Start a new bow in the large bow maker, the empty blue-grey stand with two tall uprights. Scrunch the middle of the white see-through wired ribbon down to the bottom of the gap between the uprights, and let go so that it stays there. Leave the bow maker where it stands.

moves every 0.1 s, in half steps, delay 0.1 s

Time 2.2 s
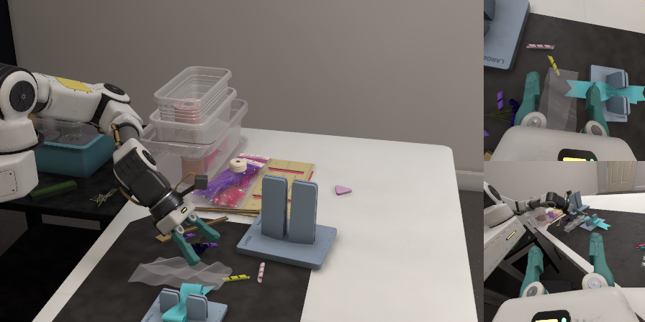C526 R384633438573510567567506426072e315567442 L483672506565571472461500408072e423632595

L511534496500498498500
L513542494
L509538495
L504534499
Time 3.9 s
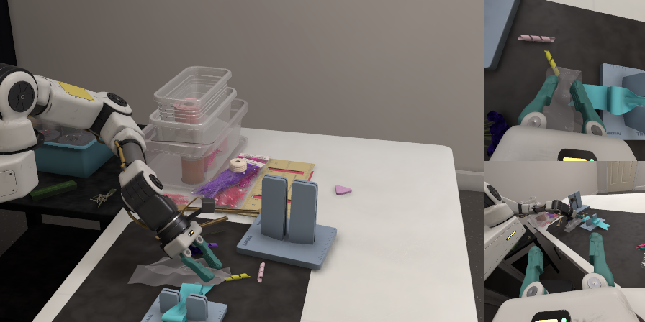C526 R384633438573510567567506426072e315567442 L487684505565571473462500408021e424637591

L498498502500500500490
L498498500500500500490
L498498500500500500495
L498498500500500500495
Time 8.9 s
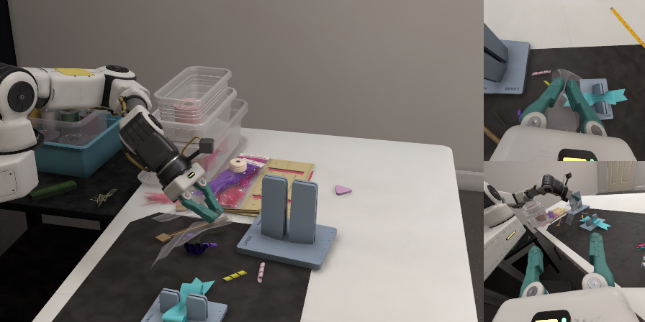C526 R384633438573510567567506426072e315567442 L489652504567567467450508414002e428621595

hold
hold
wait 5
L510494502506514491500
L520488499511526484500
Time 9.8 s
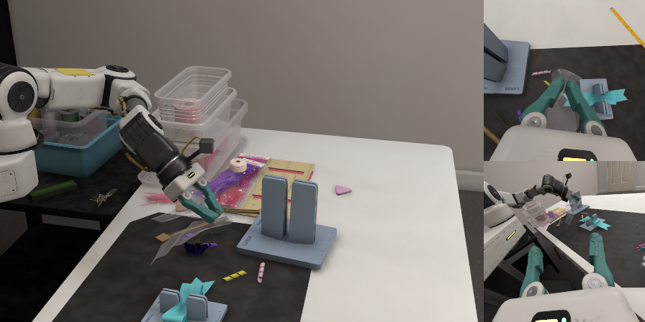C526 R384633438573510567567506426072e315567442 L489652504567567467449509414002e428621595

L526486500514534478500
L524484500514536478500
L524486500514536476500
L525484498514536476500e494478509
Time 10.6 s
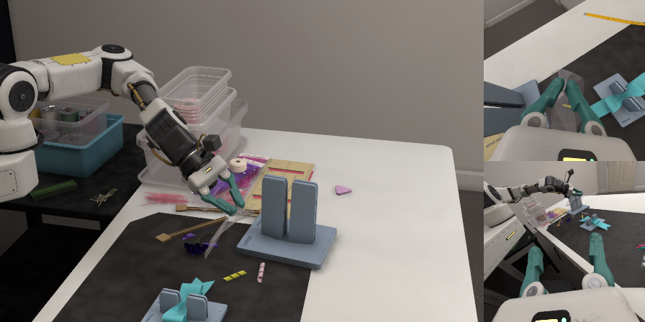C526 R384633438573510567567506426072e315567442 L499647503566555448425540448002e427611598

L522486500514536476500
L522486500514536476500
L522486500514534478500
L522486500514534478500
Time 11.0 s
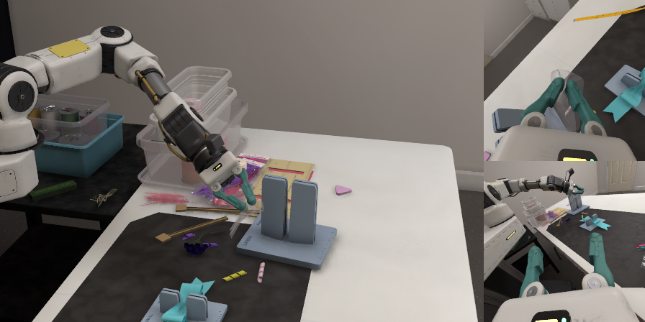C526 R384633438573510567567506426072e315567442 L504645503560550438423557471002e428600597

L524486500514534478500
L524486502514534478500
L526486513512530480500
L526488529509526483500
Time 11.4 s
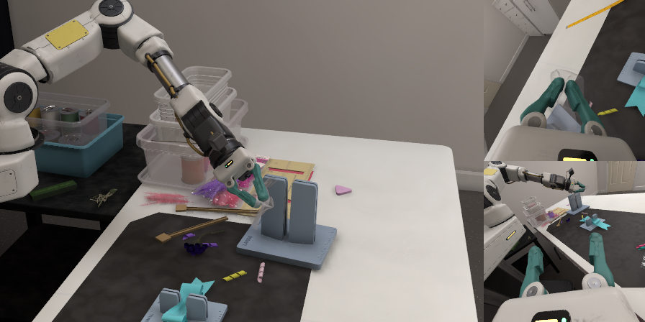C526 R384633438573510567567506426072e315567442 L509643503553548430428569493002e432583589

L530492554506518489500
L532498576505510493500
L533502591
L534504599502500500500
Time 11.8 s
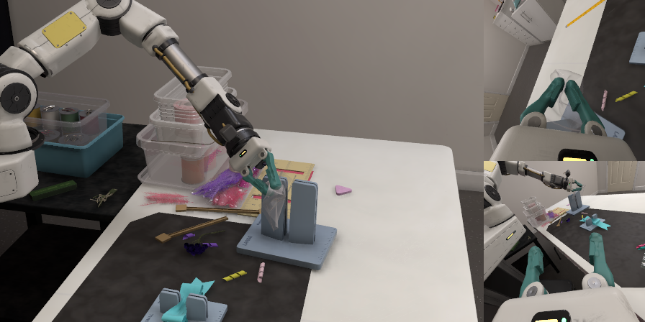C526 R384633438573511567567506426072e315566442 L516642516548547426433574504002e432574582

L532506599499498504500
L530508596499496506500
L527512590501492508500
L524514585501490508500
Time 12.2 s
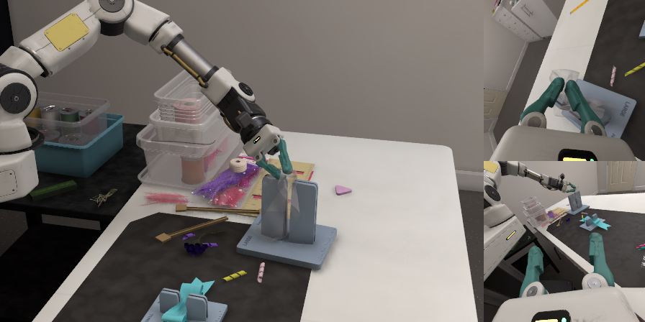C526 R384633438573511567567506426072e315567442 L523644534548549427430572502002e433575582

L520518576500490510500
L515524565500492510500
L508534548501492508500
L501544533501492508500
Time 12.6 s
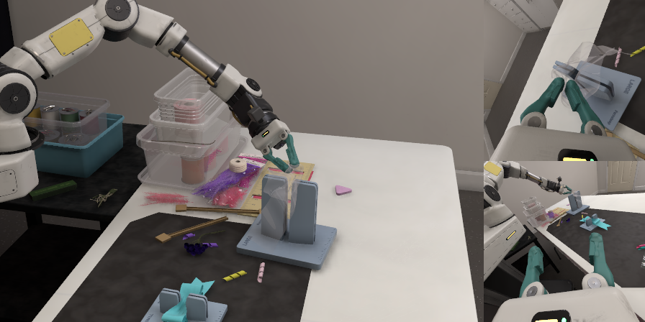C526 R384633438573511567567506426072e315567442 L526649547549552430426567498002e435579583

L493556517501492506500
L493560507
L494562501500496502500
L496562497500498502500
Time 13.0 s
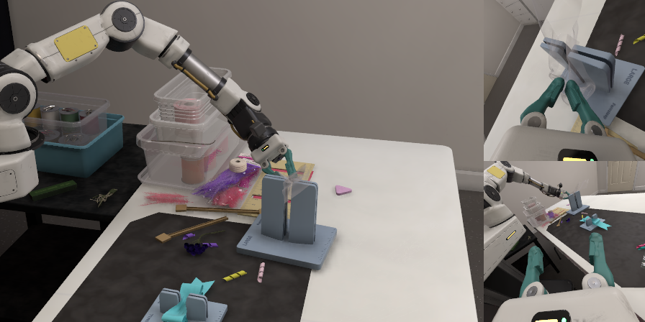C526 R384633438573511567567506426072e315567442 L526661549550554432424565496002e437586584

L497560495
L499558494
L501554492
L501550492
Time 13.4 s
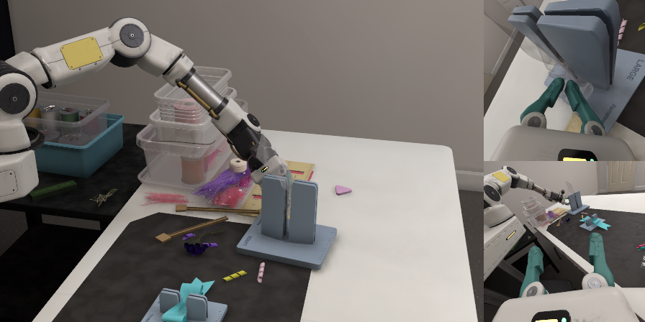C526 R384633438573511567567506426072e315567442 L526671548549554432423564495002e439592584

L501532494
hold
hold
hold
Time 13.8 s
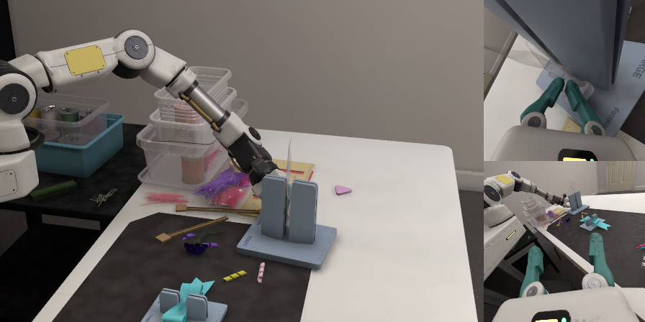C526 R384633438573511567567506426072e315567442 L526677547549554432423564495002e440598584

hold
hold
hold
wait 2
L496472512
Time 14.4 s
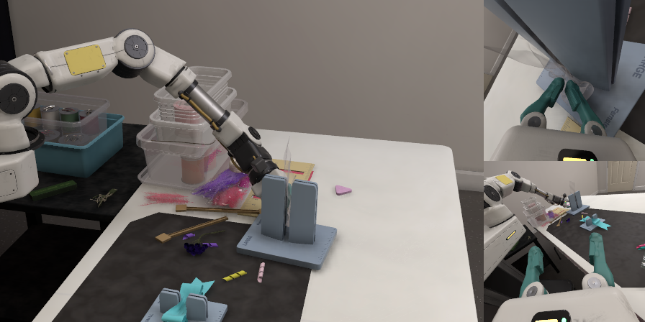C526 R384633438573511567567506426072e315567442 L526677547550554432423564495002e440598584

L496446524500498500500
L495426530
L494424525
L494418521
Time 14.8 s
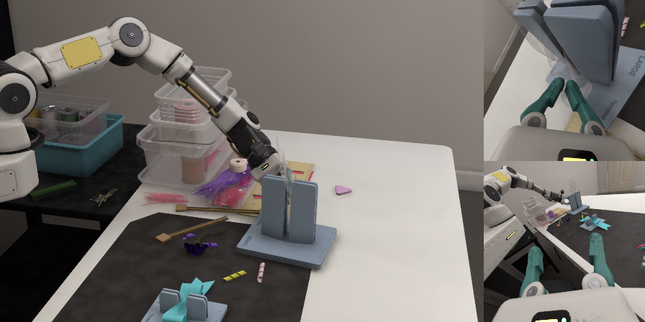C526 R384633438573510567567506426072e315567442 L526666552550554433423564495002e437589585

L497416520
L497412518
L497418516
L496442510
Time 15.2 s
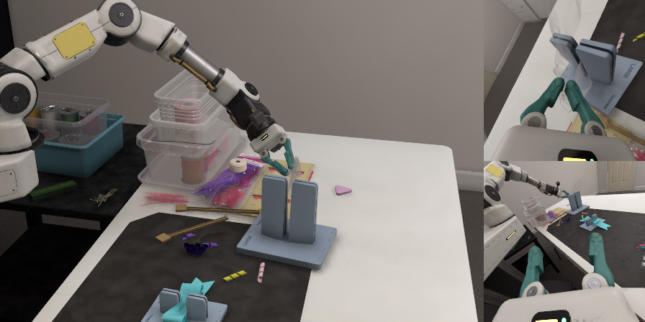C526 R384633438573510567567506426072e315567442 L525650555550554433423564495002e434579584

hold
hold
hold
hold
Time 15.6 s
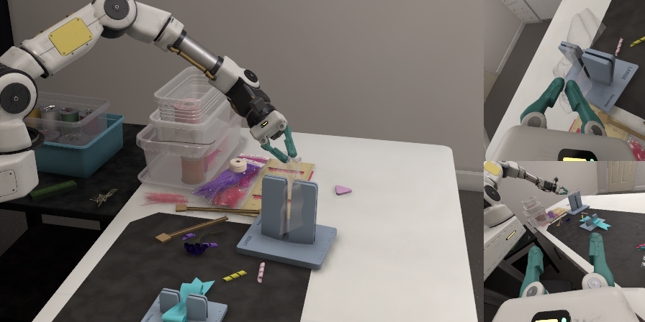C526 R384633438573511567567506426072e315567442 L525647556550554433423564495002e433577584

hold
hold
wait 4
L494496509501502482500
L491496517502504466500
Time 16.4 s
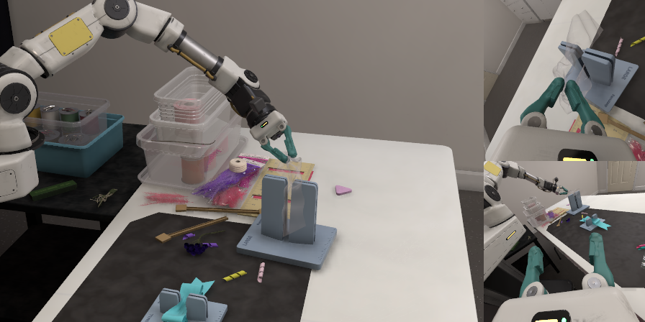C526 R384633438573511567567506426072e315567442 L525647555550554433423564495002e433577584

L490498523501504458500
L490500523501504458500
L491510519502504464500
L491520515501504470500
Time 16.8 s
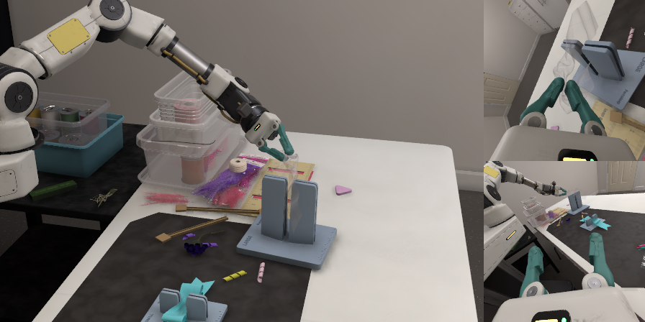C526 R384633438573511567567506426072e315567442 L524647559560542432441581497002e428582592

L494534509501504480500
L497544506500502490500e499554518
L498554502e507552509
L498554502
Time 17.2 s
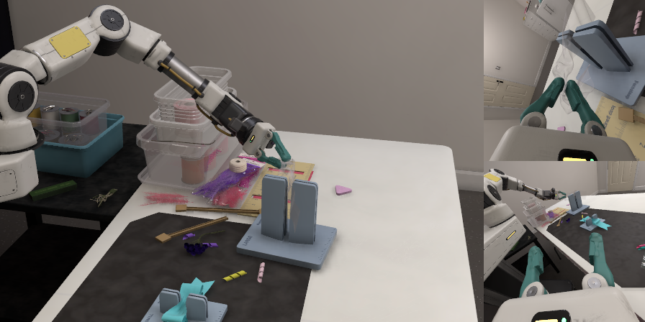C526 R384633438573511567567506426072e315567442 L523655561564533431453588499002e426593598

L498538500
hold
hold
hold
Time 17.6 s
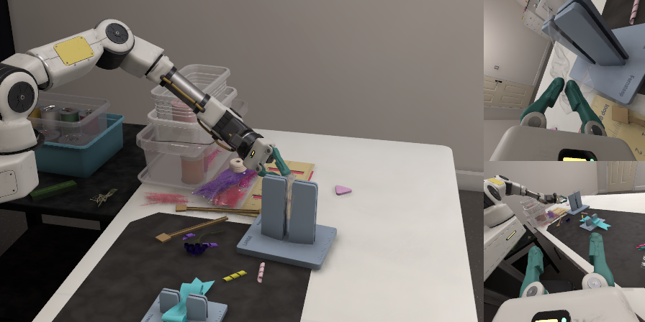C526 R384633438573511567567506426072e315567442 L524661561564533431453588499002e427597597

L498496500500500498500
hold
hold
L498498502
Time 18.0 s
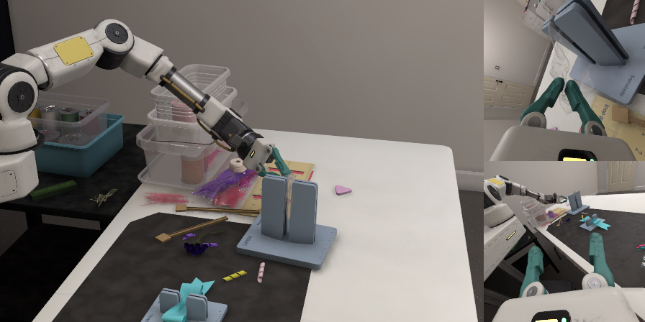C526 R384633438573511567567506426072e315567442 L524661561564533431454589499002e427597598

hold
hold
hold
hold
L502494500516500499500
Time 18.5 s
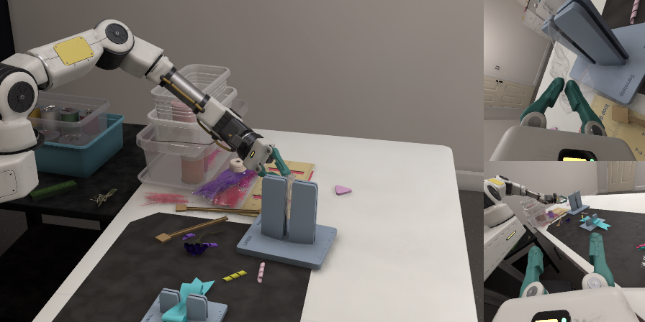C526 R384633438573511567567506426072e315567442 L524661561564533431454589499002e427597598

L507494497531500495500
L509492495542502493500
L509494495544502493500
L512498502543502495500
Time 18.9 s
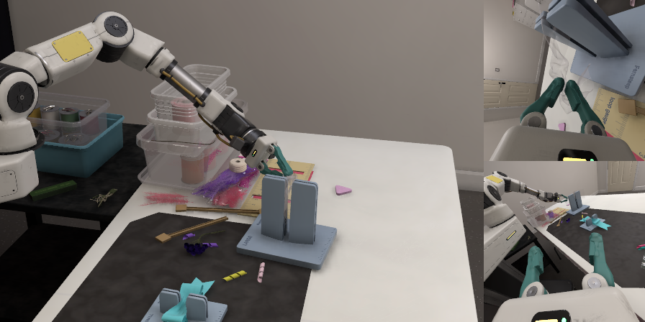C526 R384633438573511567567506426072e315567442 L525661560565544438456588517002e428593596

L513506506541500495500
L517516509541500495500
L516524511541500495500
L516532513537500496500
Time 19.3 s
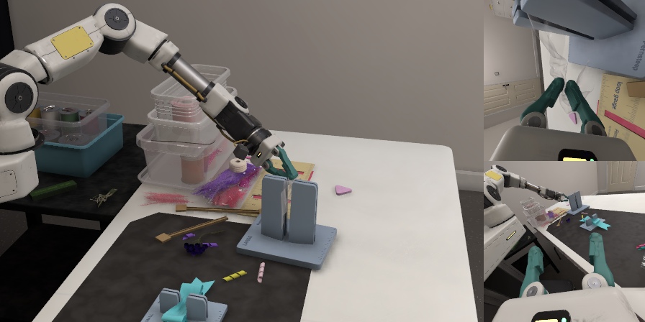C526 R384633438573511567567506426072e315567442 L529664562567558454460580544002e431587591

L510538512529500497500
L506548511519500497500
L503552509511500498500
L501536504
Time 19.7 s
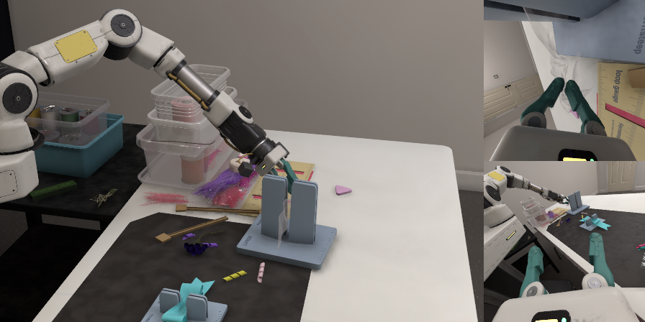C526 R384633438573511567567506426072e315567442 L531671564567563462462574555002e433590590

L498514502
hold
hold
hold
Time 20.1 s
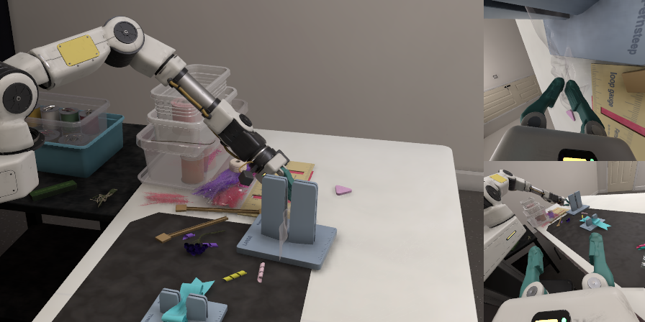C526 R384633438573510567567506426072e315567442 L531675564568563462462574555002e434594590

hold
L504492511
L509488522
L511484530
L510486526500500502500
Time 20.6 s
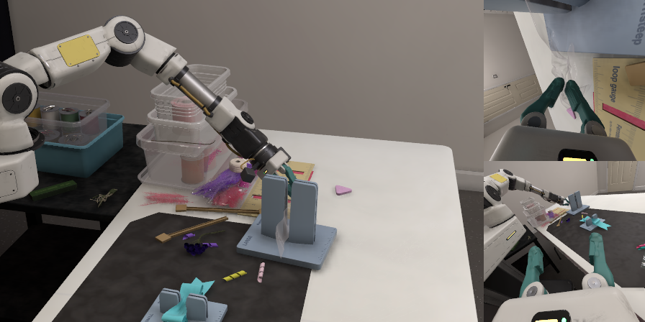C526 R384633438573511567567506426072e315567442 L533673567568563462462574555002e435593589

L500492502497500504500
L490500474495500505500
L485504459488496508500
L484506461482494511500
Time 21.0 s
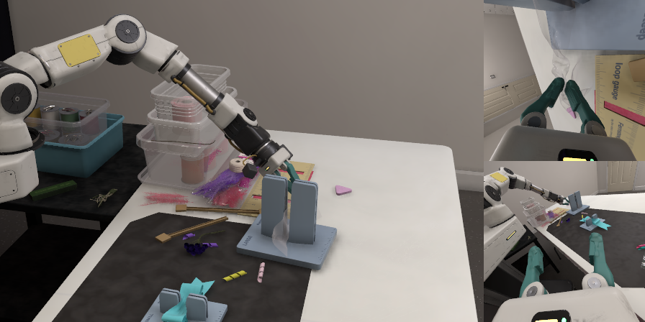C526 R384633438573511567567506426072e315567442 L532673564566564460459574552002e436592588

L485504469473492516500
L486506473468492521500
L488504476466490523500
L488504474466490523500
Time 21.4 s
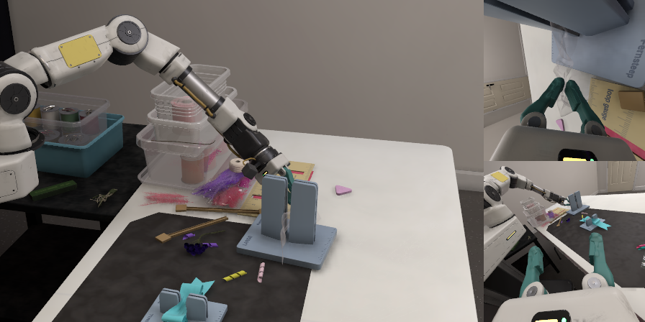C526 R384633438573511567567506426072e315567442 L530675559560564452446577535002e438592585

L488502474466490523500
L487504471466490523500
L487504471466490523500
L485506467466490523500
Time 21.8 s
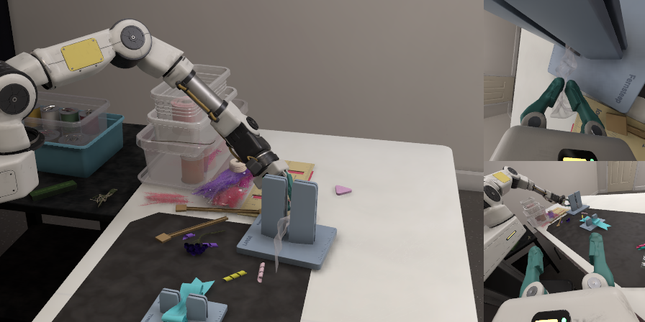C526 R384633438573511567567506426072e315567442 L528676553554560442433573513002e439594584

L487504467466490521500
L489502470468490519500
L491500480478494512500
hold
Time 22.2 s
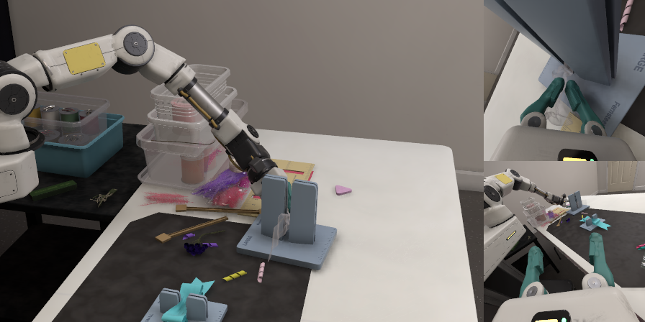C526 R384633438573511567567506426072e315567442 L526677548551555434424565496002e440596583

L496498499498500502500
hold
hold
hold
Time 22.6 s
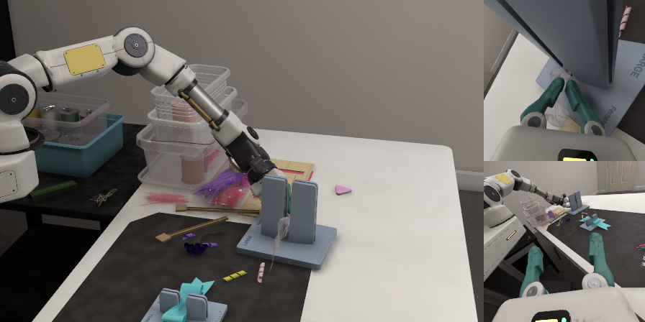C526 R384633438573511567567506426072e315567442 L526677548550554433423564494002e440597583

hold
hold
hold
hold
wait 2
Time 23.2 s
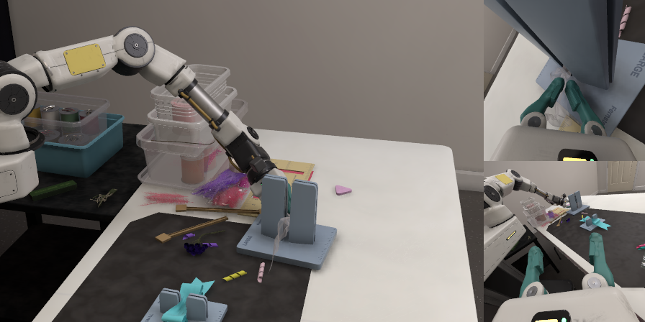C526 R384633438573511567567506426072e315567442 L526677548550554433423564495002e440597583

hold
L498496500500500500525
hold
hold
hold
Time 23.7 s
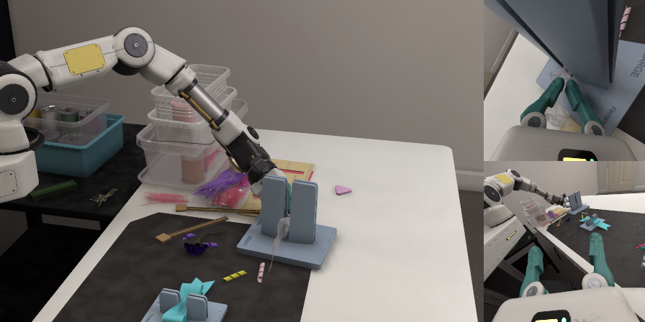C526 R384633438573511567567506426072e315567442 L526677548550554433423564495003e440597583

hold
hold
hold
hold
L493482503
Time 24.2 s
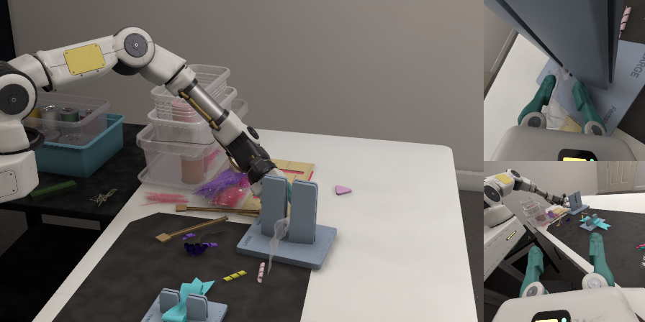C526 R384633438573511567567506426072e315567442 L526677548550554433423564495027e440597583

L485454508
L476436512498496502512
L471436515493488505500
L473448516488480510500
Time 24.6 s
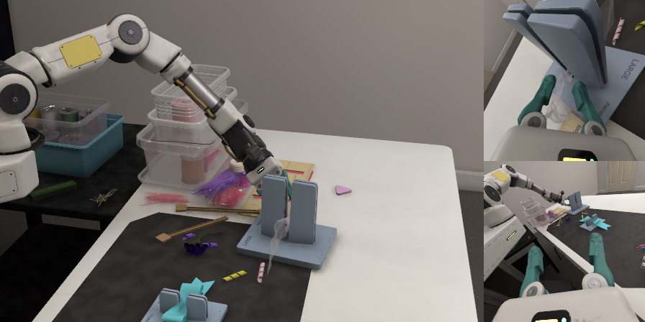C526 R384633438573510567567506426072e315567442 L523669549551554433423564493027e438590584

L475458516484472513500
L475466514481468515500
L473468514479466515500
L473468514479466515500
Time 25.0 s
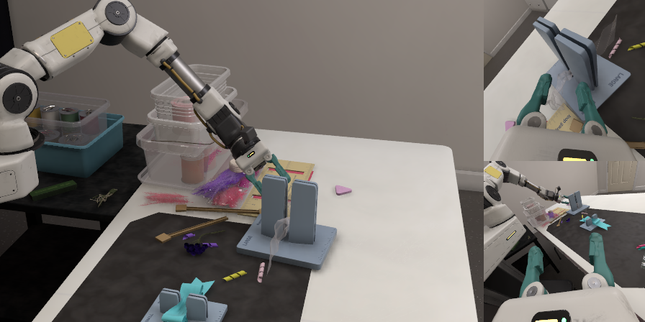C526 R384633438573510567567506426072e315567442 L518661552560552439421553469039e429580589

L473470514479466515500
L474472512479468515500
L476474510479468515500
L478480500476470510500e471490517
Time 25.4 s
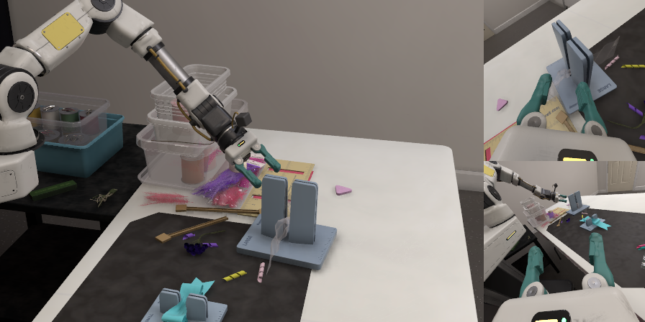C526 R384633438573510567567506426072e315567442 L513656555567551446426540445039e422576593

L481490491473470504500e479502517
L483498481470470499500e492506509
R498500500 L485504479470470499500e507502495
L486504477468472499500e519492481
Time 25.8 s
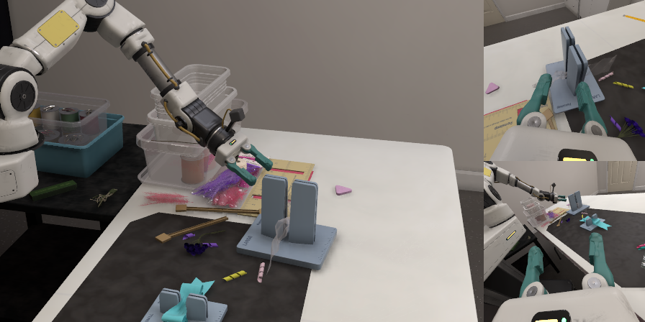C526 R384633438573511567567506426072e315567442 L510655552577542452439526425039e420576595

L485504479468470497500e521498483
L486502477470470497500
L485504479470470497500
L495504479472474495500
